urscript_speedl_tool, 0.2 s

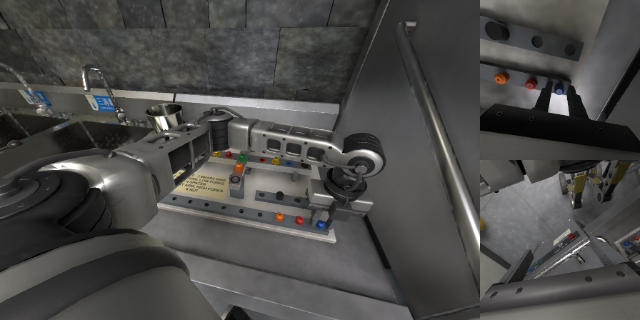R 324 118 -136, 0 100 0, -77 0 64, 110. L 205 370 220, 0 100 0, 98 0 -21, 29. Base. Head 40 38. Camera 414, 0 62 79, 100 0 0

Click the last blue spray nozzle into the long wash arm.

speedl(in_tool([0.000, 0.000, 0.000, 0.00, 0.00, 0.00]), a=5) # right
rq_move(0) # right
speedl(in_tool([0.000, 0.000, 0.000, 0.00, 0.00, 0.00]), a=5) # left
rq_move(255) # left
set_base([0.000, 0.000, 0.00])
set_head([0.00, 0.00])
